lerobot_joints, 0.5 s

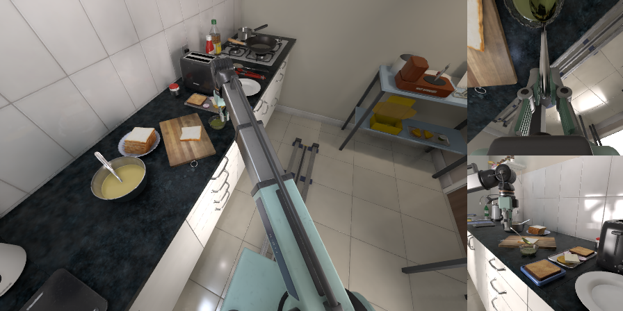R joints -43 104 156 156 0 -103 -2, 605 508 134, 1 1 -100, 70 -71 0, 11. Torso joints 586. Base. Camera 24 201 669, 57 25 -78, 41 -91 0
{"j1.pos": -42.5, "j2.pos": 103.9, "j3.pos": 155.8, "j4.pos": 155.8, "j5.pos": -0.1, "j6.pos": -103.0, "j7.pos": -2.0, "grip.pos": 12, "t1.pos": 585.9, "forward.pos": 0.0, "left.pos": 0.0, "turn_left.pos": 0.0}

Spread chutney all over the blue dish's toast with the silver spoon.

{"j1.pos": -41.1, "j2.pos": 106.6, "j3.pos": 169.9, "j4.pos": 170.0, "j5.pos": 0.1, "j6.pos": -107.2, "j7.pos": 4.2, "grip.pos": 0, "t1.pos": 585.9, "forward.pos": 0.0, "left.pos": 0.0, "turn_left.pos": 0.0}
